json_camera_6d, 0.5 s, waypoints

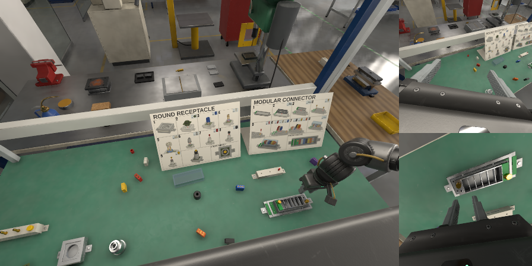R 445 240 736, 0 62 79, -100 6 -5, 31. L -547 155 329, 26 -35 90, 92 36 -12, 110. Base. Head -11 52. Camera 828, 0 -62 -79
{"right": {"position": [0.445, 0.240, 0.736], "rotation": [0.082, 0.783, -0.616, -0.997, 0.064, -0.052], "gripper": 0.031}, "left": {"position": [-0.547, 0.155, 0.329], "rotation": [0.286, -0.863, -0.417, 0.923, 0.365, -0.122], "gripper": 0.110}, "base": [0.000, 0.000, 0.000], "head": [-0.191, 0.907]}

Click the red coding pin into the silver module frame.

{"right": {"position": [0.429, 0.209, 0.759], "rotation": [0.855, 0.407, -0.321, -0.518, 0.671, -0.530], "gripper": 0.034}, "left": {"position": [-0.547, 0.155, 0.329], "rotation": [0.286, -0.863, -0.417, 0.923, 0.365, -0.122], "gripper": 0.110}, "base": [0.000, 0.000, 0.000], "head": [-0.188, 0.907]}
